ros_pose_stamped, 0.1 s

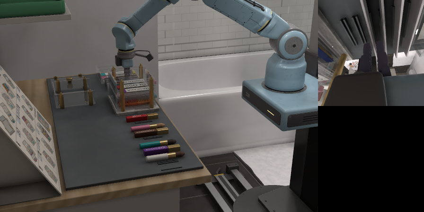R 617 -235 55, 0 0 -100, -1 -100 0, 10. Base. Camera 967 1447 665, -25 -89 -39, -96 28 -1
pose: {position: {x: 0.6166, y: -0.2348, z: 0.0551}, orientation: {x: 1.000, y: -0.006, z: -0.002, w: 0.000}}
gripper: {position: 0.0100}
base: {forward: 0.0000, left: 0.0000, turn_left: 0.000}

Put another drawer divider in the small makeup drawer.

pose: {position: {x: 0.6193, y: -0.2369, z: 0.0430}, orientation: {x: 1.000, y: -0.006, z: -0.001, w: 0.000}}
